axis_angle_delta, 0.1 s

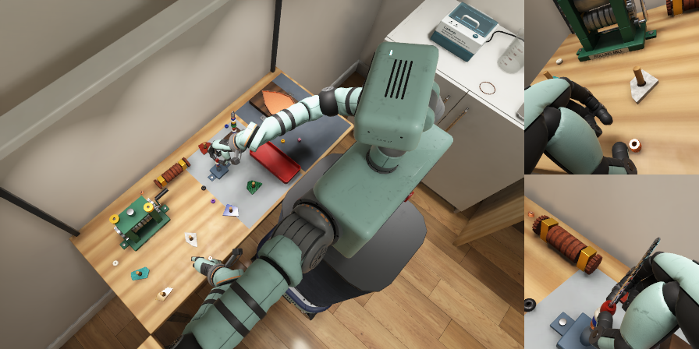R 430 143 900, -6 36 -93, 99 15 0, 4, tips 14 26 90, 15 48 92, 6 37 59. L 213 383 854, 21 -30 -93, -81 -58 0, 13, tips 14 -21 90, 14 -57 91, 5 -37 62. Base. Camera -21 432 1970, 26 -31 -91, -71 -70 3

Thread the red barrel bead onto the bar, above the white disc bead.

right position: 0.0 0.0 0.0; gripper: 0.2; thumb: 0.0 0.1 -0.1; index: 0.0 -0.1 0.0; middle: 0.0 0.0 0.1
left position: 0.0 0.0 0.0; rotation: 0.50 -0.13 -0.86 0.1; gripper: 1.4; thumb: 0.0 0.0 0.0; index: 0.0 0.0 0.0; middle: 0.0 0.0 0.0
base: 0.0 0.0 0.0
